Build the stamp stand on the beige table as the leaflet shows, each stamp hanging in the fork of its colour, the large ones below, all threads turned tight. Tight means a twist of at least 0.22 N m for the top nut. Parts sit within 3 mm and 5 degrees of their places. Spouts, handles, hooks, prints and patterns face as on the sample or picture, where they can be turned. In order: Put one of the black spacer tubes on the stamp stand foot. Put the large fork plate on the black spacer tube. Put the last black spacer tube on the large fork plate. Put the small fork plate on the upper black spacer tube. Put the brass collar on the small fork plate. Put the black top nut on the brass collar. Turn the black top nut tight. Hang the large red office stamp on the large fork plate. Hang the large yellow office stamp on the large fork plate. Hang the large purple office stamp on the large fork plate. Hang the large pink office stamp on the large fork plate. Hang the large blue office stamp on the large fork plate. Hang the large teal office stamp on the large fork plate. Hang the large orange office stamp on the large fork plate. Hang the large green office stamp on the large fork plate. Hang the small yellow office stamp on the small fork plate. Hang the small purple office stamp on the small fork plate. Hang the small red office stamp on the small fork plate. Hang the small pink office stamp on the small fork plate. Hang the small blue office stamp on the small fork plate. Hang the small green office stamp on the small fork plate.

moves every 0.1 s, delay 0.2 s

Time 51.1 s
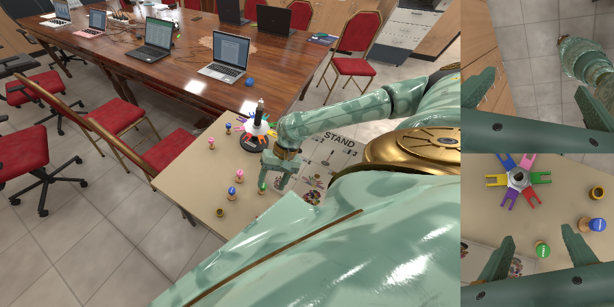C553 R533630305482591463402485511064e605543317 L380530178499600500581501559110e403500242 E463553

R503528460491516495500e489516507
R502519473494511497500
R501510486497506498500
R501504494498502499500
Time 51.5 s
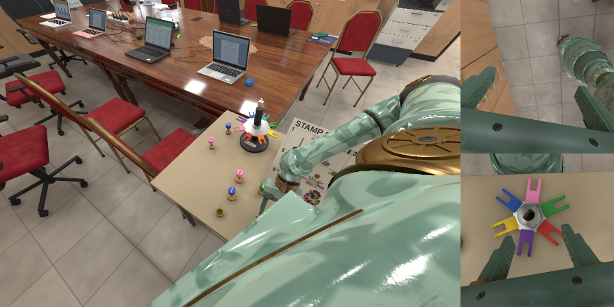C553 R534644285478586454408497539064e601550320 L380530178499600500581501559110e403500242 E463553

hold
hold
R499500500
R499505496
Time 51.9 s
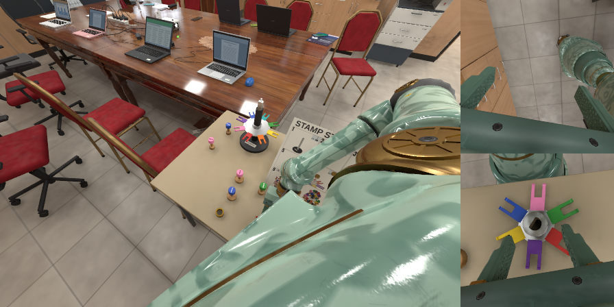C553 R534647281477585452410500544064e600552321 L380530178499600500581501559110e403499242 E463553

R499512491
R498519487
R497523485
R497518488
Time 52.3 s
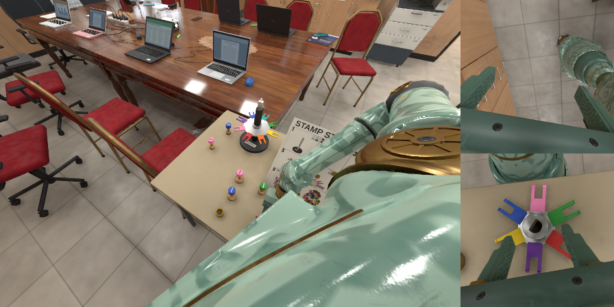C553 R534650280477585452410500544064e598554321 L380530178499600500581501559110e403500242 E463553

R498510493
hold
R500501499
hold
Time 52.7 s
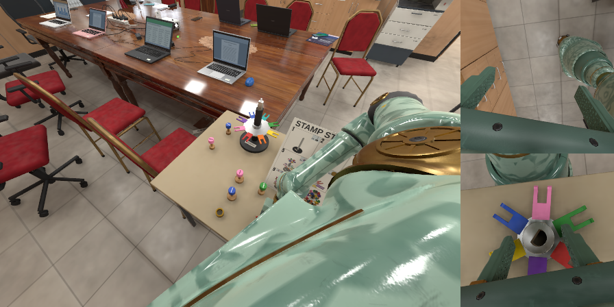C553 R533657275477585452410500544064e594561323 L380530178499600500581501559110e403499242 E463553

R500500500500500500466
hold
hold
hold
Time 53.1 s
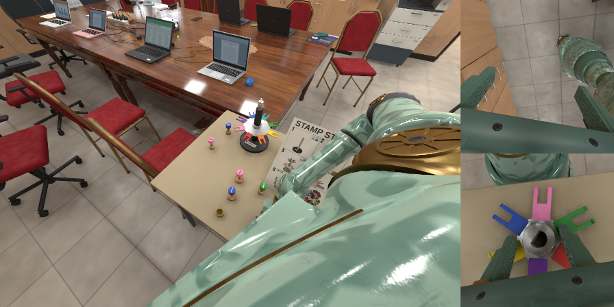C553 R532657275477585452410500544044e594561323 L380530178499600500581501559110e403500242 E463553

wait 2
R501495500
R500489500
R500477502500501500500
R500465507500502500500
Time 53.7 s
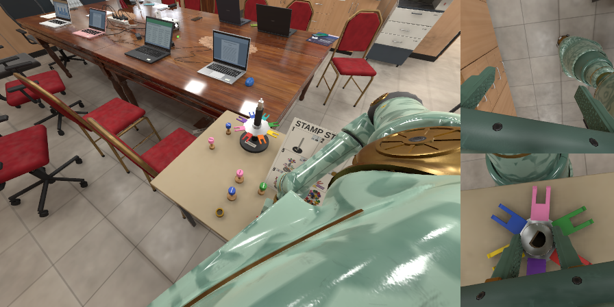C553 R533656275477585452410500544041e594561323 L380530178499600500581501559110e403499242 E463553

R499459519500505500500
R498458531500508500500
R498459541500510501500
R498460547500511501500
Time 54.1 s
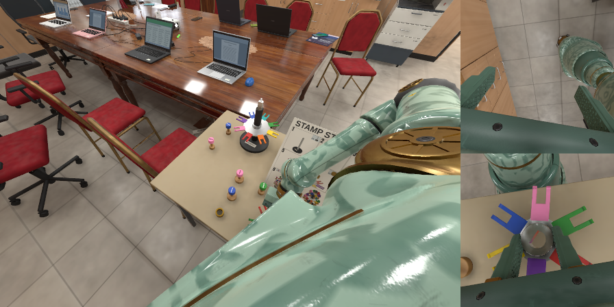C553 R533642281475585454412500548041e601551320 L380530178499600500581501559110e403500242 E463553

R498460550500513500500
R498461550500513500500
R498461550500513500500
R498460551500514500500
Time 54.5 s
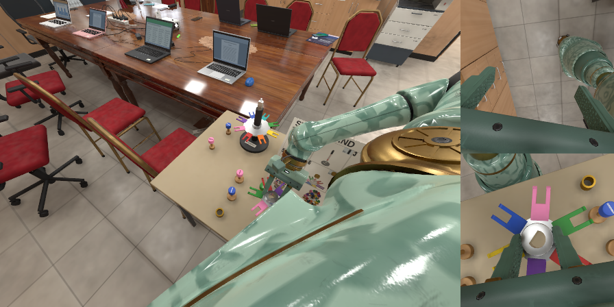C553 R532625300467585459422500563041e610540312 L380530178499600500581501559110e403500242 E463553

R498459551500514501500
R499460551500513501500
R499460551500513500500
R498459551500514500500
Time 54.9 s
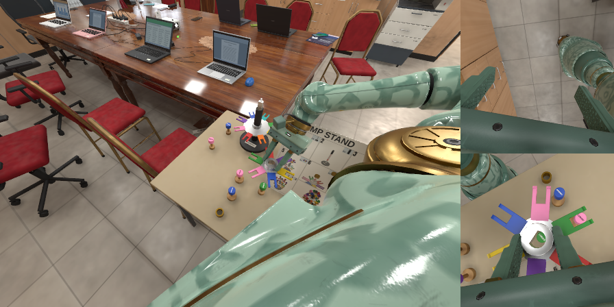C553 R531608321459585466436500576041e613535307 L380530178499600500581501559110e403500242 E463553

R498460550500514500500
R499461550500513500500
R499465551500513500500
R499470552501513500500
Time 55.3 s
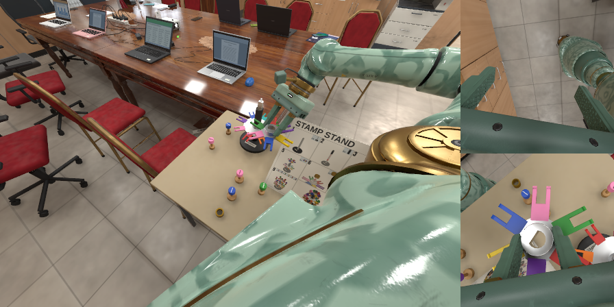C553 R531591343454585474452501588041e612535309 L380530178499600500581501559110e403500242 E463553

R499485555501513500500
R499501558501513500500
R499511559501512500500e475505525
R500515555501511500500
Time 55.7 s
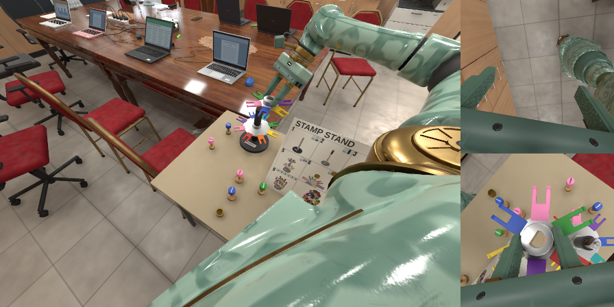C553 R531581366450585483469501595041e605537317 L380530178499600500581501559110e403499242 E463553

R500512542501509500500
R500510526501506499500
R500504513
R500502504501501500500
